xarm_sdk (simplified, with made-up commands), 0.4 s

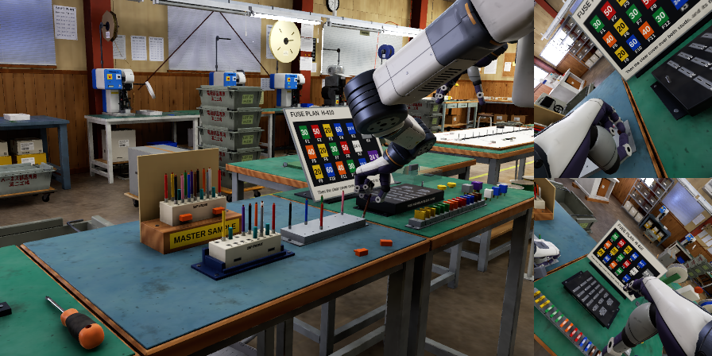R 356 -471 322, 0 0 -100, 100 0 0, 96, tips 15 -12 123, 21 106 124, 4 106 125, -13 107 122, -28 104 102. L 489 -189 56, 9 6 -99, -99 13 -8, 0, tips 18 -37 106, 19 -53 107, 7 -43 68, -10 -42 60, -21 -41 54. Base. Camera -24 963 372, 58 -79 -20, -80 -59 2
right.set_servo_cartesian([356.2, -471.2, 321.7, 180.0, 0.1, 89.9])
right.set_gripper_position(850)
right.move_thumb(14.9, -12.0, 123.1)
right.move_index(21.1, 105.6, 124.2)
right.move_middle(3.9, 106.3, 125.3)
right.move_ring(-12.6, 106.7, 121.6)
right.move_little(-28.1, 104.4, 102.2)
left.set_servo_cartesian([489.0, -189.5, 55.7, -175.1, 4.0, -97.0])
left.set_gripper_position(0)
left.move_thumb(18.0, -36.9, 106.1)
left.move_index(19.1, -52.7, 107.3)
left.move_middle(6.8, -43.4, 67.6)
left.move_ring(-10.4, -41.9, 59.5)
left.move_little(-21.3, -40.7, 54.1)
base.move(0.0, 0.0, 0.0)

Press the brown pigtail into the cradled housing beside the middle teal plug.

right.set_servo_cartesian([356.1, -471.2, 321.6, 180.0, 0.0, 89.9])
left.set_servo_cartesian([487.9, -190.9, 61.8, -175.2, 2.6, -97.0])
left.move_thumb(18.4, -38.7, 105.5)
left.move_index(19.2, -49.8, 106.9)
left.move_middle(6.8, -43.5, 67.9)
left.move_ring(-10.4, -40.9, 60.5)
left.move_little(-21.3, -39.7, 55.1)
base.move(0.0, -0.1, 0.0)
